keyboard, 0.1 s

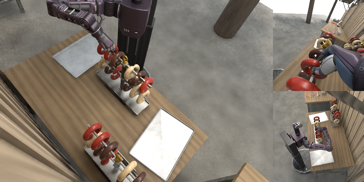R -41 838 759, 24 95 22, 70 -1 -71, 11, tips 13 23 104, 13 54 105, 6 38 52, -8 35 48, -18 35 43. Base. Camera 1158, 10 86 50, 99 -12 0

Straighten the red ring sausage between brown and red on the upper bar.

> x11 thumb -1 -7 2 index -1 7 3 ring 0 1 -1
